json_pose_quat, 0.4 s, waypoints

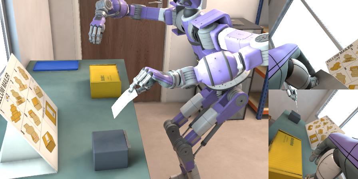R 551 -129 1015, 15 25 -96, 35 89 29, 30, tips 15 24 124, 21 69 126, 4 70 125, -12 70 121. L 494 498 1029, 82 24 -53, -50 -15 -85, 0, tips 15 -40 123, 17 -51 125, 6 -45 62, -10 -42 56. Base. Camera 690 1401 1480, -20 -88 -44, -98 21 2
{"right": {"position": [0.551, -0.129, 1.015], "rotation": [0.049, 0.189, 0.971, 0.138], "gripper": 0.030, "thumb": [0.015, 0.024, 0.124], "index": [0.021, 0.069, 0.126], "middle": [0.004, 0.070, 0.125], "ring": [-0.012, 0.070, 0.121]}, "left": {"position": [0.494, 0.498, 1.029], "rotation": [0.389, -0.699, 0.523, -0.294], "gripper": 0.000, "thumb": [0.015, -0.040, 0.123], "index": [0.017, -0.051, 0.125], "middle": [0.006, -0.045, 0.062], "ring": [-0.010, -0.042, 0.056]}, "base": [0.000, 0.000, 0.000]}

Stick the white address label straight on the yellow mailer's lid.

{"right": {"position": [0.551, -0.128, 1.015], "thumb": [0.015, 0.025, 0.124]}, "left": {"position": [0.511, 0.403, 1.028], "rotation": [0.387, -0.697, 0.526, -0.296], "thumb": [0.016, -0.050, 0.120], "index": [0.018, -0.039, 0.120]}}
